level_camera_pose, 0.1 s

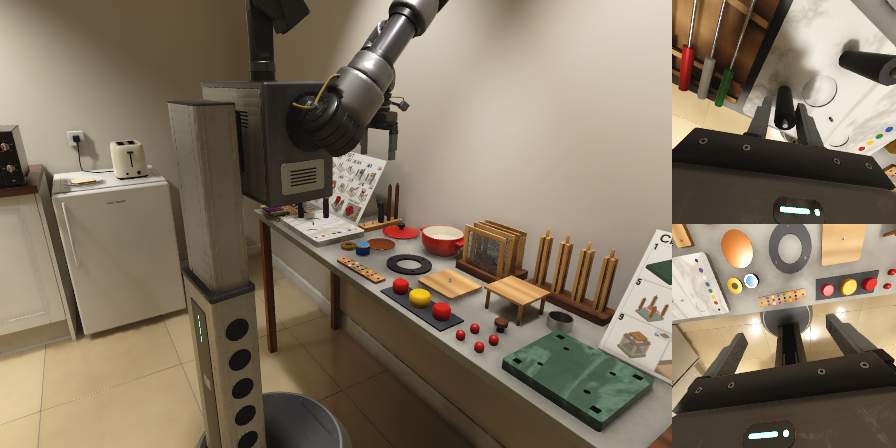R 123 206 1211, 0 100 0, 61 0 -80, 110. L -152 498 1668, 1 100 0, 76 0 -64, 33. Base. Camera 587, 0 33 94, 100 0 0
R531551553500600500561500420110 L462625667501600500576500436033 B500500500

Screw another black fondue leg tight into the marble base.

L462624667500600500597500477033
